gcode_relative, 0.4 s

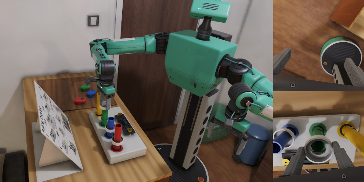R 570 -180 187, -1 -1 -100, -21 -98 1, 56. L 454 398 280, 0 0 -100, 0 -100 0, 110. Base. Camera 1187 579 833, -65 -58 -49, -71 70 11

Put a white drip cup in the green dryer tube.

T1 G91 G1 X-0.2 Y0.1 Z-10.7 A0.0 B0.0 C0.0 S51.4
